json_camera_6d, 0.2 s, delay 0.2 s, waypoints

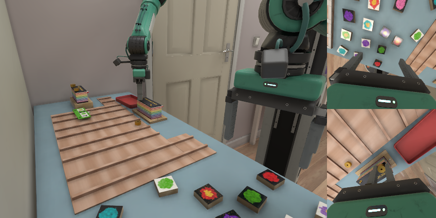R -101 -54 820, -1 94 34, -10 -34 93, 22. L 169 60 323, 0 94 34, -71 -24 66, 110. Base. Camera 304, 0 -94 -34
{"right": {"position": [-0.101, -0.054, 0.820], "rotation": [-0.995, 0.022, -0.096, -0.098, -0.344, 0.934], "gripper": 0.022}, "left": {"position": [0.169, 0.060, 0.323], "rotation": [-0.700, 0.245, -0.670, -0.714, -0.243, 0.657], "gripper": 0.110}, "base": [0.000, 0.000, 0.000]}

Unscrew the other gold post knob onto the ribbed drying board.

{"right": {"position": [-0.101, -0.054, 0.820], "rotation": [-0.673, 0.246, -0.697, -0.739, -0.237, 0.630], "gripper": 0.021}, "left": {"position": [0.169, 0.060, 0.323], "rotation": [-0.701, 0.244, -0.670, -0.714, -0.244, 0.657], "gripper": 0.110}, "base": [0.000, 0.000, 0.000]}
